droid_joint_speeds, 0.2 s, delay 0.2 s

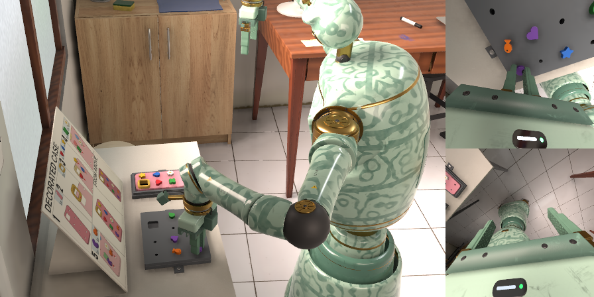R joints 141 42 -88 109 -103 134 -157, 413 -174 321, 0 0 -100, 0 -100 0, 110. L joints 102 91 -96 124 116 -100 53, 390 424 35, 0 0 -100, -19 -98 0, 15. Torso joints 206. Base. Camera 97 1378 984, 20 -81 -55, -97 -26 3

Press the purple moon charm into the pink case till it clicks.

[0.00, 0.00, 0.00, 0.00, 0.00, 0.00, 0.00, 0.00, 0.08, -0.38, 0.17, 0.08, 0.26, -0.28, 1.00, 1.00, 0.000, 0.000, 0.000, 0.00]
